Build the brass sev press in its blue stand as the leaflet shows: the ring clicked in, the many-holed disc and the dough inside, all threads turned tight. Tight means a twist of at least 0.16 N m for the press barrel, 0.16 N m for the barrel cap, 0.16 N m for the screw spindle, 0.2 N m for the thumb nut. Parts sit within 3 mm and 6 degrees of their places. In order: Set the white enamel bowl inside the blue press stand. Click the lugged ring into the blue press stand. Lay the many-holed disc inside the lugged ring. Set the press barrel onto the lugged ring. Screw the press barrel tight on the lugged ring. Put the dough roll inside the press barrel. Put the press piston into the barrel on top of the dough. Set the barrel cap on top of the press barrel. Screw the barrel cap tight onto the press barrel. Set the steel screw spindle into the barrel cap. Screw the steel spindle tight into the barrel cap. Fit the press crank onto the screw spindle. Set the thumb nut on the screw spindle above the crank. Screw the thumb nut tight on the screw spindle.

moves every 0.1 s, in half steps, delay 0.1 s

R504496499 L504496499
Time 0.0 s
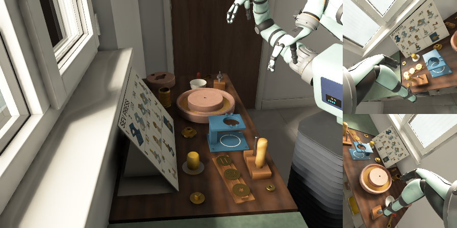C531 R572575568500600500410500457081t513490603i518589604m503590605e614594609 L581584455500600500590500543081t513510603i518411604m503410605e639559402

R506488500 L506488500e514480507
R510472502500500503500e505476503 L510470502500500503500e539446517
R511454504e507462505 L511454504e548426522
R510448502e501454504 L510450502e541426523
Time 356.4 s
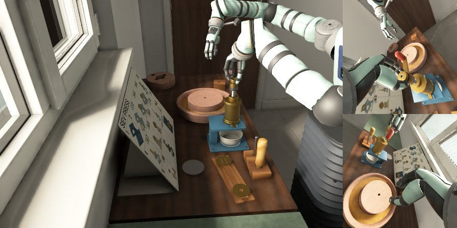C531 R539605541500600500445500417035t513516605i517563606m503563605e615574593 L548601469500600499535500407023t513479605i518442606m504445605e587582386

Lt503474490i499520493m500508496
Lt502477491i499518493
Lt502478492i499518494m500507498
Lt502479493
Lt502480493i499517495
Lt502481493i499516495m501506498
L503496497500504500500t502482494i499515495m501505498
L503496497500528500500t502483494i499514495
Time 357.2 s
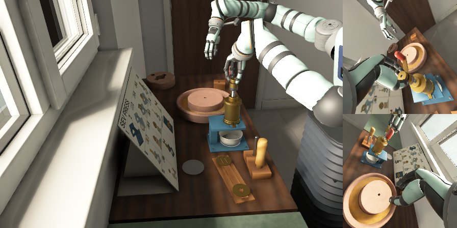C531 R539605541500600500445500417035t513516605i517563606m503563605e615574593 L548601469500600500535500406019t513476604i518444606m503446605e587582386

L503496497500558500500t501485496i499513496m500504499
L502496499500584500500t500486496i499512496
L503496497500600500500t498486496m500503499
L504496499500604500500t495486496i500514496
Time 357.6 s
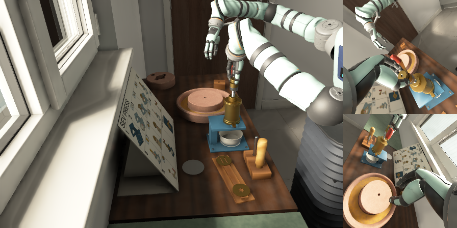C531 R539605541500600500445500417035t513516605i517563606m503563605e615574593 L547601469500600500496500400019t517476604i517443606m503447605e585584392

L504496499500594500500
L507496496501558502500t495484495i500517495m501503499
Lt495481493i499517494m501504498
Lm501505498
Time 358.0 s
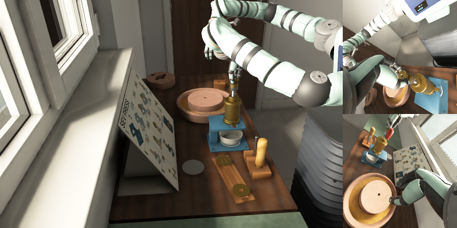C531 R539605542500600500445500417035t513516605i517563606m503563605e615574593 L548601469500600501437501422019t517476604i518444606m503446605e582581407

Lt494481493
Lt495486496i500512497m501503499
Lt498495499i500504499m500501500
Lt500501500i500499500m500499500
L503498497t500501500i500499500m500499500
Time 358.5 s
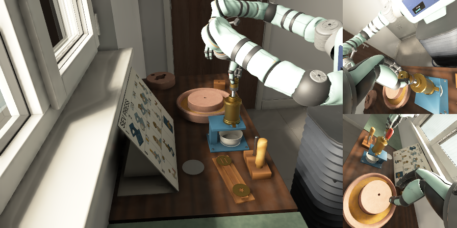C531 R539605541500600500445500417035t513516605i517563606m503563605e615574593 L548601469500600501437500423020t517476604i518443606m503446605e582581407

Lt499502500i500499500m500498500
Lt499502500i500498500m500498500
Lt498506500i500495500m500494500
Lt497505500m501493500
Lt497504500i500498499m501495500
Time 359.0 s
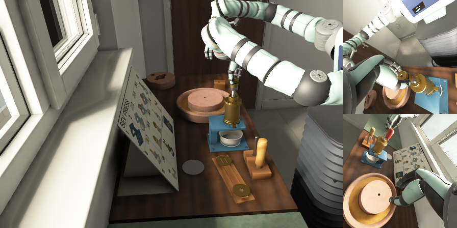C531 R539605541500600500445500417035t513516605i517563606m503563605e615574593 L548601469500600500437500423029t517481604i518438606m503441605e582581407

Lt497502500m501498500
hold
hold
Lt499500500
hold
hold
hold
L503496497
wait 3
L507484496502500506500
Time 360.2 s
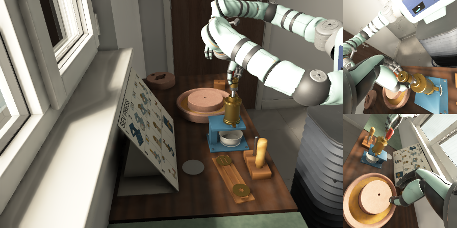C531 R539605541500600500445500417035t513516605i517563606m503563605e615574593 L548601469500600500437500423034t513484605i518438605m504437605e582581407

L510474494506498513500
L516478491518494527500
L522488486528492542500
L525490483533492551500
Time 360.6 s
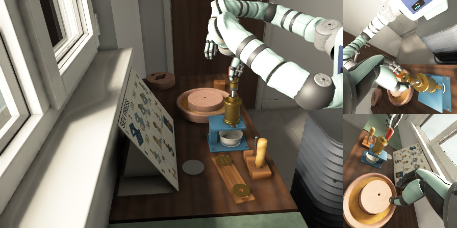C531 R539605542500600500445500417035t513516605i517563606m503563605e615574593 L549598468489599507438498421034t513484604i518438605m504437605e583583401

L527490485535490552500e526588438
L525492486535490549500
L525494486535492549500
L525496489533492551500
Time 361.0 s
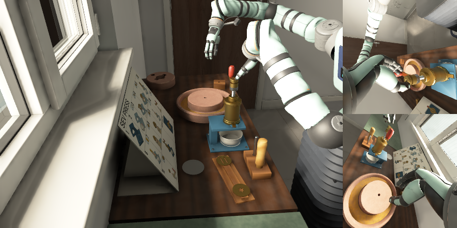C531 R539605541500600500445500417035t513516605i517563606m503563605e615574593 L553596466452583528446497416034t513484604i518438605m504437605e588601386

L522496489531492547500
L518496490524494537500
L513496494518494527500e529564509
L509496498510496515500
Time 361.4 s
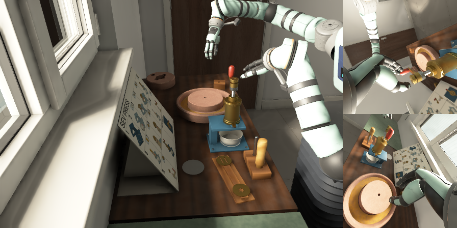C531 R539605541500600500445500417035t513516605i517563606m503563605e615574593 L556594464426554540451499413034t513484604i518438605m504437605e597620381

hold
hold
hold
hold
L503498497t500503500i500496501m500504498
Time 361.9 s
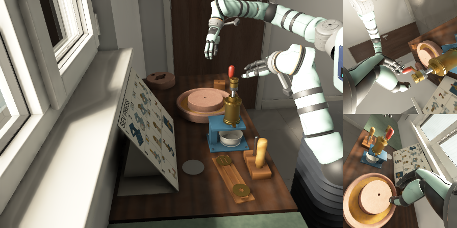C531 R539605541500600500445500417035t513516605i517563606m503563605e615574593 L557594464422547541453500412034t513484604i518438605m504437605e599624382

Lt500511501i499488502m500516489
Lt500520500i497480500m501522475
Lt500523499i495479498m501521463
Lt500517498i496485497m502511473
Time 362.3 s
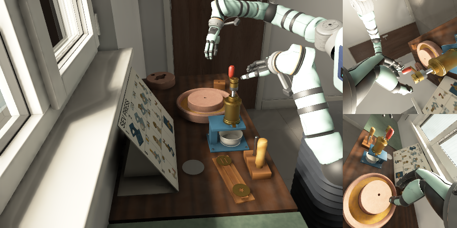C531 R539605541500600500445500417035t513516605i517563606m503563605e615574593 L557594464422547541453500412045t513497605i516422606m504457587e599624382

hold
Lm500501495
Lm500500496
Lt500498501i500503501
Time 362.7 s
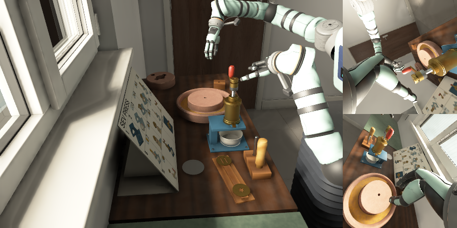C531 R539605541500600500445500417035t513516605i517563606m503563605e615574593 L557594464422547541453500412060t513510603i513412604m505464565e599624382

L500498500t500492501i500508501m500499498
L500500500t500488501i500512501
L500502500500498500500t500489501i500511500
L500502500t500491500
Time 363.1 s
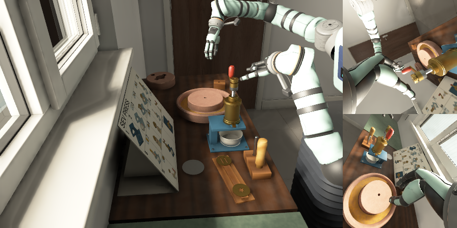C531 R539605541500600500445500417035t513516605i517563606m503563605e615574593 L556594464422547541453500412047t513502605i513423607m505463563e599625383

L501502502500498500500t500495499i500507499
L501502502500498500500t500497498i500510500
L500500500500498500500t500493499i500505500
L498500501500498500500t500490500i500505500
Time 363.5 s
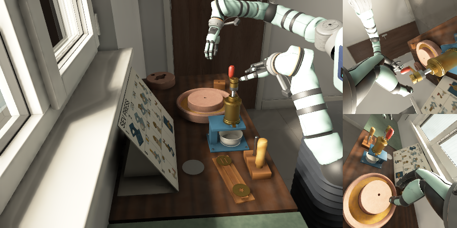C531 R539605541500600500445500417035t513516605i517563606m503563605e615574593 L556595464421547540455500411033t513494605i513433606m505463563e599625383

L498502501500498500500t500496500i500505499
L501502502501498502500t501484498i502520496m500500498
L501500502501498502500t500498500i500501500m500501500
L500500500500498500500t500491498i500506499m500500499
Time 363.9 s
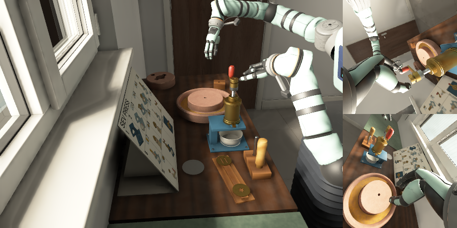C531 R539605541500600500445500417035t513516605i517563606m503563605e615574593 L555596465421547539456500410015t513482604i514445604m505463562e600626384

L500500500500498500500t499504501i499491502m500500501
L500502500500496500500
L498502501
L497502503500496500500t500502500
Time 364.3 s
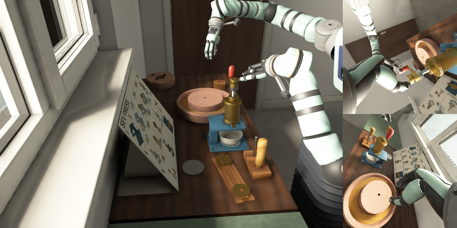C531 R539605541500600500445500417035t513516605i517563606m503563605e615574593 L555597465420547537458500409020t512483605i513438606m505463562e600627384

L494502505500494500500
L491504505500494500500
L491504505500494500500
L491504505501494502500
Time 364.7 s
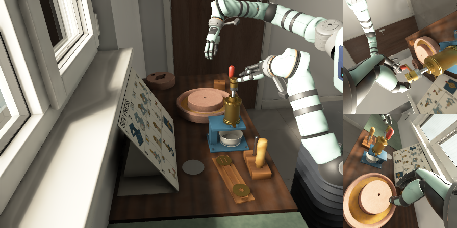C531 R539605541500600500445500417035t513516605i517563606m503563605e615574593 L553599467419547534462500408022t512484605i513437606m505463563e599627386

L491504505501494502500
L490504504
L489504502
L491504502
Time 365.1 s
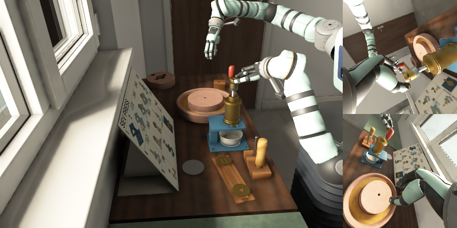C531 R539605541500600500445500417035t513516605i517563606m503563605e615574593 L550600468417547531465500406022t512484604i513437606m505463563e599629388

hold
L502498499
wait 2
Lt500494500i500507500
Lt500488500i500512500
Lt501494499i501507499
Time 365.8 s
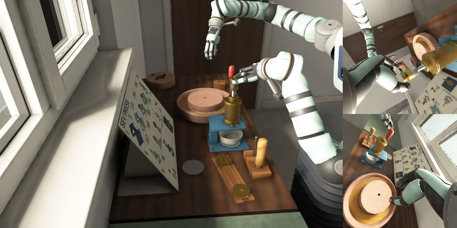C531 R539605541500600500445500417035t513516605i517563606m503563605e615574593 L549601468417547531465500406020t512483605i513438606m505463563e599629389

Lt502482495i503518494m500500498
Lt504469487i506531485m500500497
Lt505462480i507537478
Lm500500497
Lt505461479i508537478
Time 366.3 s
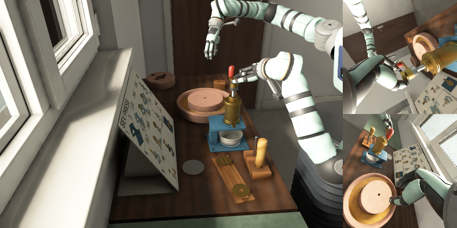C531 R539605541500600500445500417035t513516605i517563606m503563605e615574593 L549601468417547531465500406010t513476604i513445605m505463560e599629389

Lm500500497
hold
Lt505463480m500500497
Lt505464481i508536480
L503498497500506500500
L502498496500520500500t504465482i507535481m500500498e499500498
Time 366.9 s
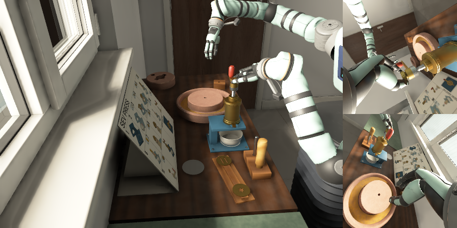C531 R539605541500600500445500417035t513516605i517563606m503563605e615574593 L549601468417547531465500406010t513476604i513445605m506463555e599629389

L500496494500528500500t504465483
L500496494500530500500t504466483i507534482m500499498
L500496494500530500500t504467484
L500498494500532500500i507534482
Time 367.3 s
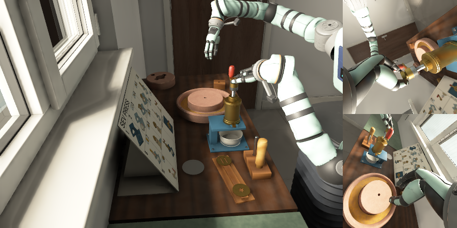C531 R539605541500600500445500417035t513516605i517563606m503563605e615575593 L548601468424547545449500414010t513476604i512444605m506463553e599628387

L499498496500532500500t503468485
L500498497500532500500
L502498496500532500500
L499498496500532500500
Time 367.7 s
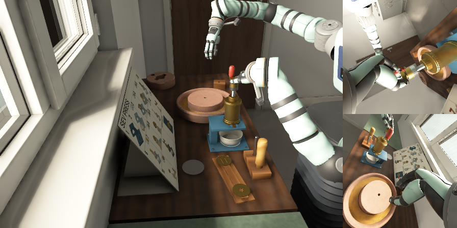C531 R539605541500600500445500417035t513516605i517563606m503563605e615575593 L548601468436547561431499428010t514475604i512444606m506462553e597625387

L502496496502524499500t502467484i507535481
hold
hold
hold
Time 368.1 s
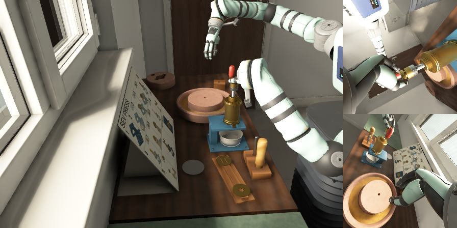C531 R539605542500600500445500417035t513516605i517563606m503563605e615575593 L548601469447547571420501440009t513475604i512445605m506462553e595622388

hold
Lt501483494i503519493
Lt500501500i500500501
Li500499500
Lt500501500i500499500
Lt500501500i500499499
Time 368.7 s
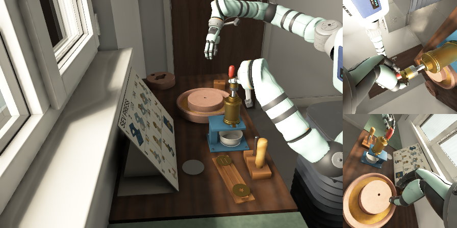C531 R539605541500600500445500417035t513516605i517563606m503563605e615575593 L548601468448547571420500440013t513478604i512442606m506462553e595622388

Lt500501499i500499499
Lt500507500i501494500m500501504
Lt500508500i501494500m500500505
Lt500505501i500497500m500500505
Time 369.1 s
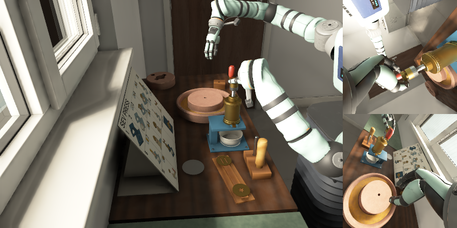C531 R539605541500600500445500417035t513516605i517563606m503563605e615575593 L548601468448547571420500440019t513482604i512438605m506463555e595622388

Lm500500505
Li500501500m500501504
Lm500501504
hold
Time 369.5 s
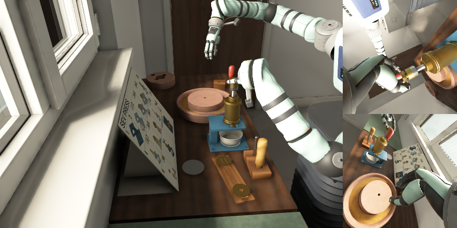C531 R539605541500600500445500417035t513516605i517563606m503563605e615575593 L548601468448547571420500440023t513485605i512436605m506463561e595622388

hold
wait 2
L504498499498486501500
L506498500498472501500e513520499
L507496502500468500500
